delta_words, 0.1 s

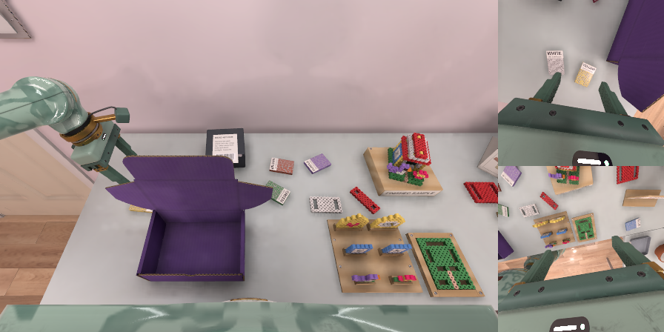R 477 255 195, 0 100 0, 100 0 0, 110. L -300 461 318, 24 97 -1, 8 -2 -100, 72. Base. Head 0 55. Camera 612, 0 82 57, 100 0 0

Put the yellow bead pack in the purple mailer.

R right 0 L left 24 down 39 near 19 tipaway 1 cw 9 tipright 1 B500500500
